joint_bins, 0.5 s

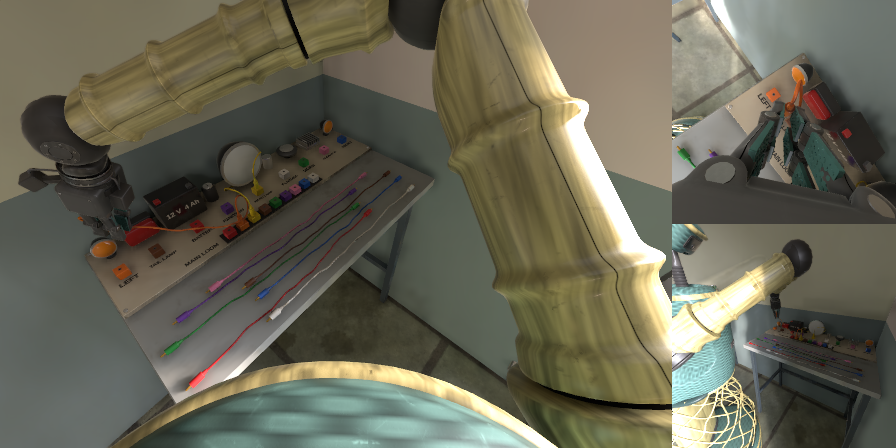R joints 122 -10 78 98 -71 -50 16, 478 449 166, 9 37 -92, 100 -3 9, 11. Torso joints 569. Base. Camera 130 3 567, 68 2 -73, 3 -100 0

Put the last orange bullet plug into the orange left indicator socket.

125 120 106 141 78 186 204 1 128 128 128 128
